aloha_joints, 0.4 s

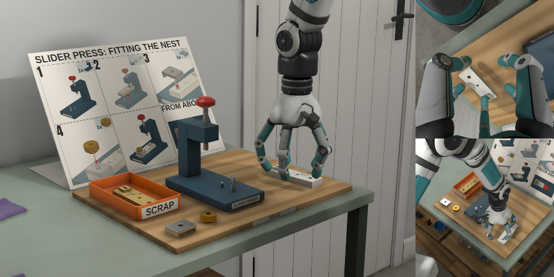R joints 26 44 111 0 24 -7, 493 -208 58, 0 0 -100, 95 -32 0, 87, tips 0 -52 147, 49 -16 146, 30 41 146, -31 42 147, -49 -16 147. Torso joints 748. Base. Camera 120 996 475, 41 -87 -28, -91 -42 -1
[0.449, 0.773, 1.938, 0.003, 0.427, -0.122, 0.55, 0.000, -0.052, 0.147, 0.049, -0.016, 0.146, 0.030, 0.041, 0.146, -0.031, 0.042, 0.147, -0.049, -0.016, 0.147, 0.748, 0.000, 0.000, 0.000]

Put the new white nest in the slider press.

[0.523, 0.753, 1.983, 0.003, 0.402, -0.199, 0.55, 0.000, -0.052, 0.147, 0.049, -0.016, 0.147, 0.030, 0.042, 0.146, -0.031, 0.042, 0.147, -0.049, -0.016, 0.147, 0.748, 0.000, 0.000, 0.000]
